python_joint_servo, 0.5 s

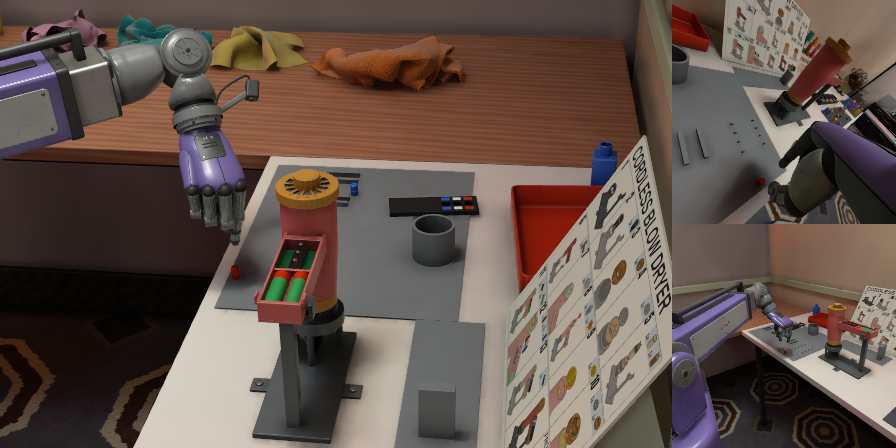R joints -45 94 34 -37 -96 91, 498 286 74, 0 0 -100, 65 -76 0, 6, tips 15 29 122, 16 65 123, 6 36 87, -8 31 78, -19 33 70. Torso joints 498. Base. Camera 1076 -865 795, -31 82 -49, 94 33 -4
arm.servo_j([-0.781, 1.648, 0.034, -0.651, -1.681, 1.586])
arm.gripper.move(0.006)
arm.move_thumb(0.015, 0.029, 0.122)
arm.move_index(0.016, 0.065, 0.123)
arm.move_middle(0.006, 0.036, 0.087)
arm.move_ring(-0.008, 0.031, 0.078)
arm.move_little(-0.019, 0.033, 0.070)
torso.move(0.498)
base.move(0.000, 0.000, 0.000)

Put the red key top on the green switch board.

arm.servo_j([-0.782, 1.570, 0.033, -0.647, -1.620, 1.633])
arm.move_thumb(0.015, 0.030, 0.122)
arm.move_index(0.016, 0.066, 0.123)
arm.move_middle(0.007, 0.036, 0.087)
arm.move_little(-0.018, 0.032, 0.070)
